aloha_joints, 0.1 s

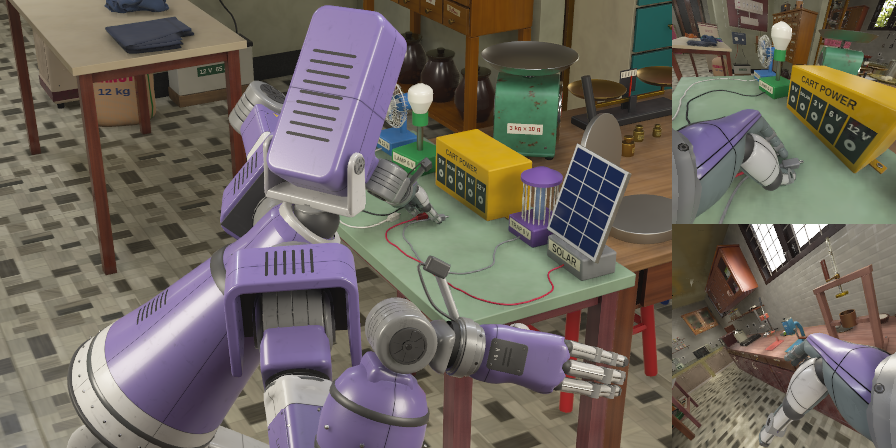R joints 40 58 62 133 79 -89 78, 424 -378 330, 64 60 -49, 73 -68 12, 96, tips 15 -12 123, 21 106 124, 4 106 125, -13 107 122. L joints 89 108 -85 107 -156 46 -21, 404 660 15, 63 11 -77, 17 -98 0, 10, tips 15 -29 124, 15 -64 125, 6 -44 74, -10 -40 66. Torso joints 221. Base. Camera 118 -1437 1030, 3 90 -44, 100 -5 -3
[1.550, 1.883, -1.485, 1.860, -2.718, 0.805, -0.372, 0.10, 0.015, -0.029, 0.124, 0.015, -0.064, 0.125, 0.006, -0.044, 0.074, -0.010, -0.040, 0.066, 0.702, 1.009, 1.088, 2.325, 1.379, -1.552, 1.359, 1.00, 0.015, -0.012, 0.123, 0.021, 0.106, 0.124, 0.004, 0.106, 0.125, -0.013, 0.107, 0.122, 0.221, 0.000, 0.000, 0.000]

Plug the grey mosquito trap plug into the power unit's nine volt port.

[1.550, 1.883, -1.485, 1.860, -2.718, 0.805, -0.373, 0.05, 0.015, -0.034, 0.124, 0.015, -0.061, 0.125, 0.006, -0.043, 0.074, -0.010, -0.040, 0.066, 0.702, 1.009, 1.088, 2.325, 1.379, -1.552, 1.359, 1.00, 0.015, -0.012, 0.123, 0.021, 0.106, 0.124, 0.004, 0.106, 0.125, -0.013, 0.107, 0.122, 0.221, 0.000, 0.000, 0.000]
